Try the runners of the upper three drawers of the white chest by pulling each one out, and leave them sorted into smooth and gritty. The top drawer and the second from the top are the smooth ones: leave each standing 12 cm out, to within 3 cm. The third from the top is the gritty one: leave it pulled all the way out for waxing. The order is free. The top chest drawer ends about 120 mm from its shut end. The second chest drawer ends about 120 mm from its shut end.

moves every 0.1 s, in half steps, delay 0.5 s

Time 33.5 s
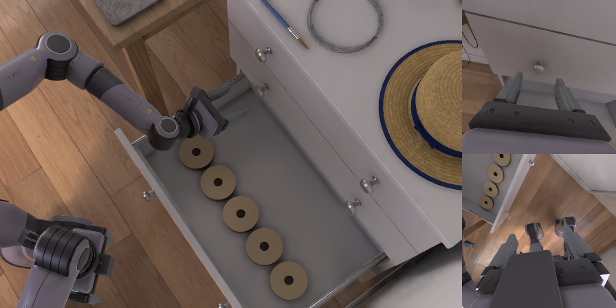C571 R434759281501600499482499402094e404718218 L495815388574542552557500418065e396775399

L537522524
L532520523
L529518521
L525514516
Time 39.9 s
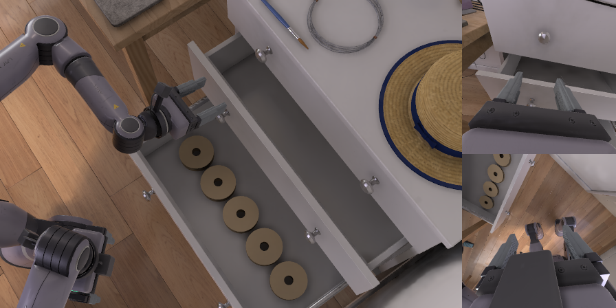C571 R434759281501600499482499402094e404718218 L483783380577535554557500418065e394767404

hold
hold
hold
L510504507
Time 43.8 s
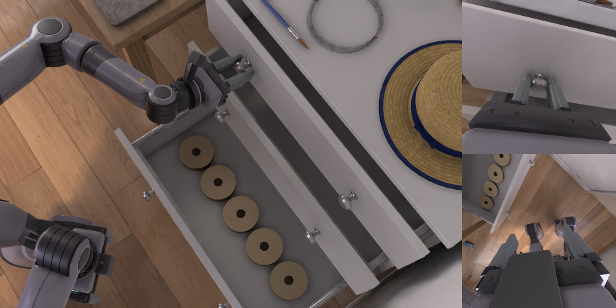C571 R434759281500600499482499402094e404718218 L497778390578534553557500418034e397766403

hold
L493498493
hold
hold
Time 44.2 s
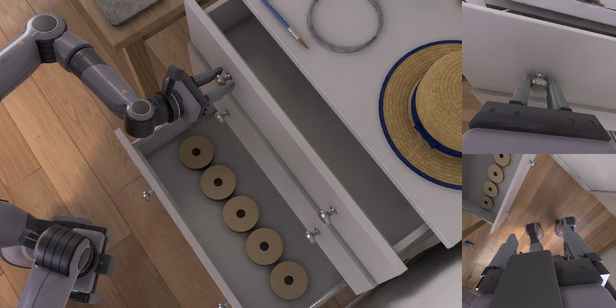C571 R434759281500600499482499402094e404718218 L488779384578534553557500418034e394765404

L500498500500500500500
hold
hold
hold
L500498500500500500531
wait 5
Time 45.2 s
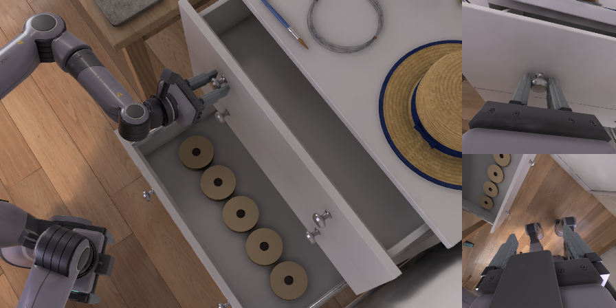C571 R434759281501600499482499402094e404718218 L487779383578534553557500418034e394765405

L494500495500500500514
L479494485
L464486471500500500515
L447476461
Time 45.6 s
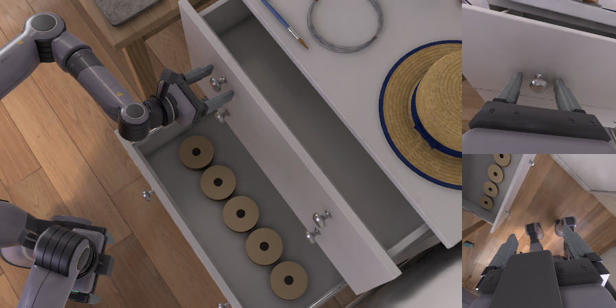C571 R434759281501600499482499402094e404718218 L487778383578534553557500418065e394765405

L437470454
L432468453
L439474458
L456480468
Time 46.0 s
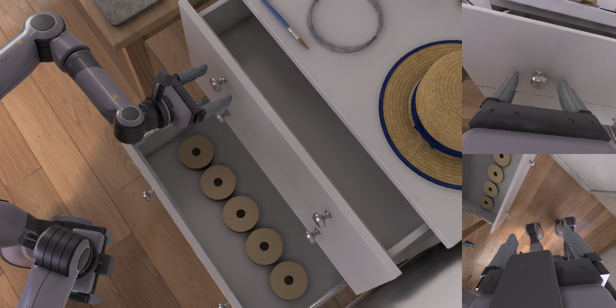C571 R434759281501600499482499402094e404718218 L483777381578534553557500418092e394765405

L472488480
L489494492
hold
hold
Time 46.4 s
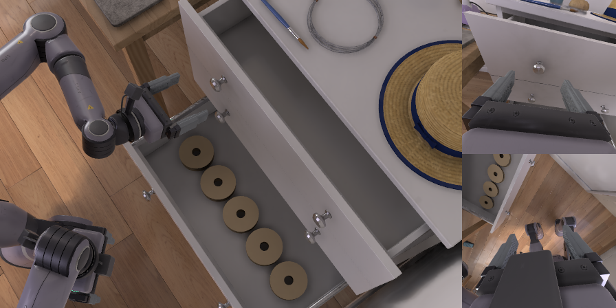C571 R434759281501600499482499402094e404718218 L470771371578534553556500417094e394765405

hold
hold
hold
hold
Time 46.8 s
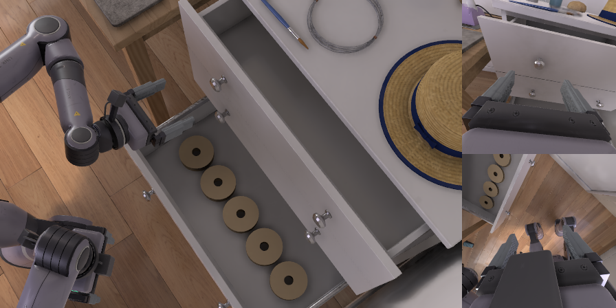C571 R434759281501600499482499402094e404718218 L465769367578534553557500418094e396766403

hold
hold
hold
hold
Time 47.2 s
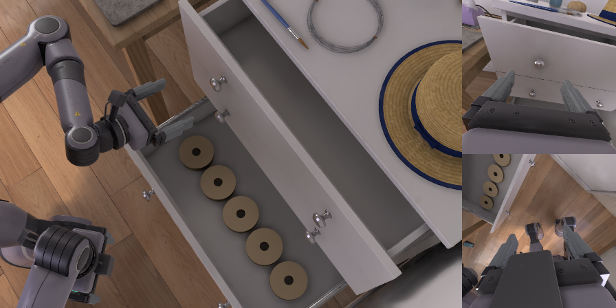C571 R434759281501600499482499402094e404718218 L465769368578534553557500418094e396766403

hold
hold
hold
hold
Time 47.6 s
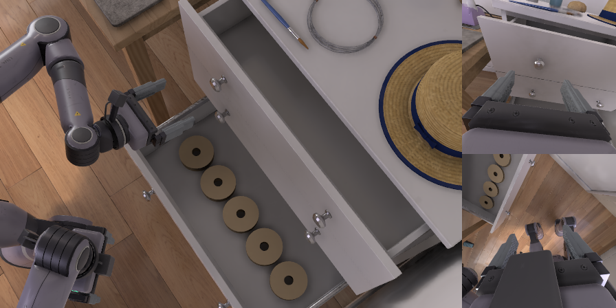C571 R434759281501600499482499402094e404718218 L465769368578534553557500418094e396766403

done
